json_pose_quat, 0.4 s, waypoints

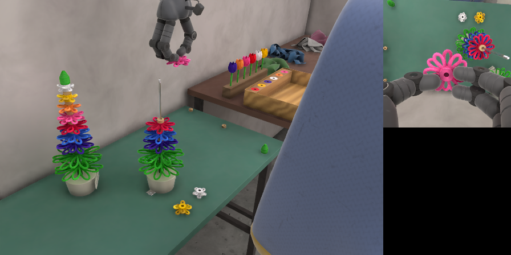R 628 -3 379, 0 -1 -100, -22 98 -1, 16, tips 0 -21 159, 15 18 160, -15 18 160. Camera -119 553 674, 67 -56 -49, -63 -78 3
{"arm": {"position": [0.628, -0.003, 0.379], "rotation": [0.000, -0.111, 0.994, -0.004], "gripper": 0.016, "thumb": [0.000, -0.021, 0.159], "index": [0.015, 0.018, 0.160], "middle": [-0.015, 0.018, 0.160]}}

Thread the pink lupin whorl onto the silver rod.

{"arm": {"position": [0.586, 0.076, 0.395], "rotation": [-0.003, -0.113, 0.994, 0.000], "gripper": 0.002, "thumb": [0.000, -0.016, 0.156], "index": [0.015, 0.015, 0.159], "middle": [-0.015, 0.013, 0.158]}}
